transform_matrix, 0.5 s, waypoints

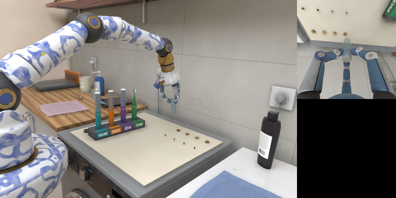R 744 15 170, 32 -1 -95, 41 90 12, 18, tips 0 -16 145, 15 10 146, -14 9 145. Base. Camera -28 -634 441, 66 70 -26, 73 -68 3
matrix: -0.857 0.408 0.316 0.744 0.426 0.905 -0.015 0.015 -0.292 0.122 -0.949 0.170; gripper: 0.018; thumb: 0.000 -0.016 0.145; index: 0.015 0.010 0.146; middle: -0.014 0.009 0.145
base: 0.000 0.000 0.000

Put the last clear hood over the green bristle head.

matrix: -0.901 0.373 0.222 0.670 0.384 0.923 0.005 0.155 -0.203 0.090 -0.975 0.281; gripper: 0.024; thumb: 0.000 0.013 0.126; index: -0.020 -0.014 0.114; middle: 0.020 -0.011 0.115
